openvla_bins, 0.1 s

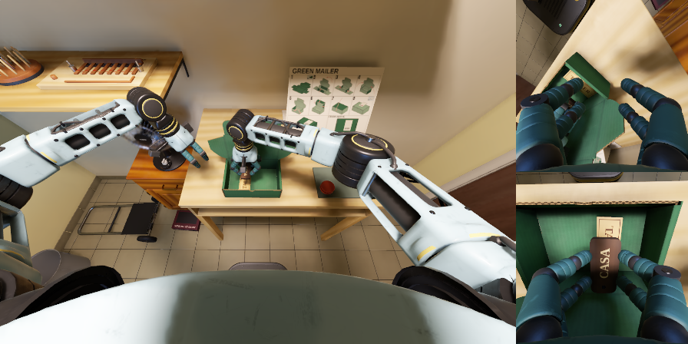R -43 -13 668, 1 54 84, -100 0 1, 30, tips 19 -19 131, 19 27 131, -19 26 130, -19 -21 129. L -212 -53 595, 24 50 83, -68 -52 51, 44, tips 19 30 131, 19 -30 131, -19 -30 131, -19 31 131. Base. Head 0 58. Camera 1524, 0 -53 -85

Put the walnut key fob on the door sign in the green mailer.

127 128 128 128 128 128 35 128 128 128 128 128 128 128 128 128 128 128 128 128 128 128 128 128 128 102 128 128 128 128 128 128 128 128 128 128 128 128 128 128 128 128 128
